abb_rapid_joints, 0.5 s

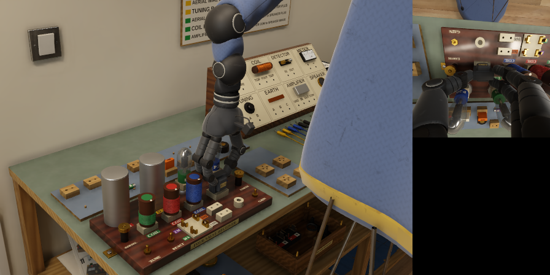R joints 89 26 -117 124 -64 -15 95, 519 -43 88, -2 7 -100, 1 100 7, 34, tips 0 -26 175, 15 33 178, -15 28 178. Torso joints 851. Base. Camera -166 665 670, 65 -62 -44, -68 -73 4
MoveAbsJ [88.9,26.3,-116.6,124.2,-63.6,-14.8,94.6], vmax, fine, tool0;
g_MoveTo 34.3;
Set_thumb [0.0,-26.2,174.8];
Set_index [15.2,33.3,178.0];
Set_middle [-15.2,27.8,177.6];
Set_torso [850.9];
Set_base [0.0,0.0,0.0];

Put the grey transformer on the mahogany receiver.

MoveAbsJ [88.9,26.3,-116.6,124.0,-63.6,-14.8,94.6], vmax, fine, tool0;
g_MoveTo 44.1;
Set_thumb [0.0,-30.8,175.3];
Set_index [15.2,38.1,178.3];
Set_middle [-15.2,32.6,177.8];
